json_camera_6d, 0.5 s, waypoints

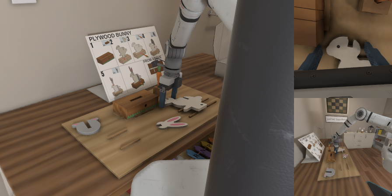R 90 11 986, -7 89 46, 57 -34 75, 87. Camera 473, 1 -89 -45
{"arm": {"position": [0.090, 0.011, 0.986], "rotation": [-0.821, -0.316, 0.476, 0.566, -0.341, 0.751], "gripper": 0.087}}

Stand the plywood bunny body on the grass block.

{"arm": {"position": [0.091, 0.012, 0.987], "rotation": [-0.821, -0.317, 0.475, 0.566, -0.341, 0.750], "gripper": 0.046}}
